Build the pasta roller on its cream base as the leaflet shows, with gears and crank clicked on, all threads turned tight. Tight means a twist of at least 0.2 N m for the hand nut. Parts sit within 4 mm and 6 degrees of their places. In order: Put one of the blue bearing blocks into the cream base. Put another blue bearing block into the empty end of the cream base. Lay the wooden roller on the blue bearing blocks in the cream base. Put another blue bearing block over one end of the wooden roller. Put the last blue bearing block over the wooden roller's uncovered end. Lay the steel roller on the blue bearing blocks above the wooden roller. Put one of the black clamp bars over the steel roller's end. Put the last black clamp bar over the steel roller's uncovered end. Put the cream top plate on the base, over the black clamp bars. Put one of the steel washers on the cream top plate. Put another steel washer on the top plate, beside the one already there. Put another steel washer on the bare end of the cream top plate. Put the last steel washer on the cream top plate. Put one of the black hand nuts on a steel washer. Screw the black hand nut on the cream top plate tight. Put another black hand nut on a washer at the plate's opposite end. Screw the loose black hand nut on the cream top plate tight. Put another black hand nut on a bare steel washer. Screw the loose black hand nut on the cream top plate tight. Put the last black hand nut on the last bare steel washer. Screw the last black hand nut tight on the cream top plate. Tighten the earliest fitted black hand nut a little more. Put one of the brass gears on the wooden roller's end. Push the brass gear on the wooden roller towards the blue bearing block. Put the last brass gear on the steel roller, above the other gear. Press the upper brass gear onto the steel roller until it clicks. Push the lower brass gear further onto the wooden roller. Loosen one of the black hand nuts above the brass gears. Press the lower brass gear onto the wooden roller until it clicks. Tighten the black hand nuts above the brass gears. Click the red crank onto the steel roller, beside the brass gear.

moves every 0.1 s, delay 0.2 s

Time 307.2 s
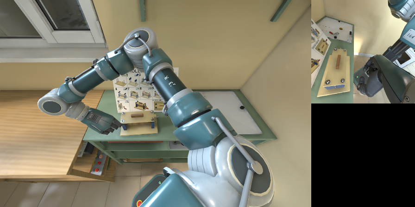C551 R450612306511597523592499460009t518530607i518564608m506544574r490540566l478539560e491538328 E461550

B460459500
B459458500
B462460500
B468466500
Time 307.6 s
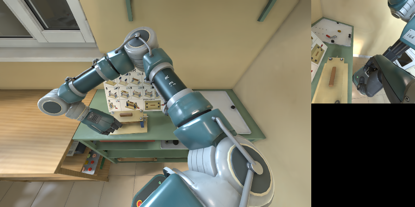C551 R450611305511597524592500460009t518530607i518564608m506544574r490540566l478539560e491538328 E461550

B476475500
B486486500
hold
hold
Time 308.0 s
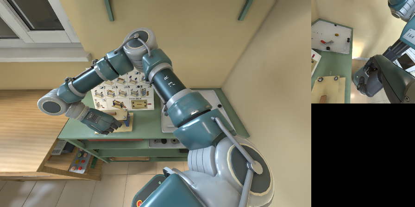C551 R448611306510597523592500460009t518530607i518564608m506544574r490540566l478539560e488538328 E461550

hold
hold
hold
hold
